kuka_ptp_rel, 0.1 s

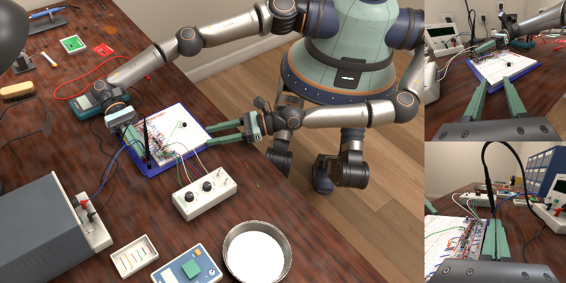R joints 73 65 -94 23 5 86 -104, 527 -541 39, 70 69 -21, 70 -71 0, 1. L joints 74 -21 -95 60 -129 11 27, 418 -379 20, 22 -93 -28, -97 -23 0, 36. Torso joints 119. Camera 1093 -276 817, -63 -9 -77, -17 98 2

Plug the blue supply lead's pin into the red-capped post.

R: PTP_REL {A1 0.05, A2 0.17, A3 0.00, A4 0.34, A5 -0.04, A6 -0.16, A7 -0.01}
R: GRIP(11.8)
L: PTP_REL {A1 -0.05, A2 0.04, A3 0.09, A4 0.08, A5 -0.13, A6 0.07, A7 0.02}
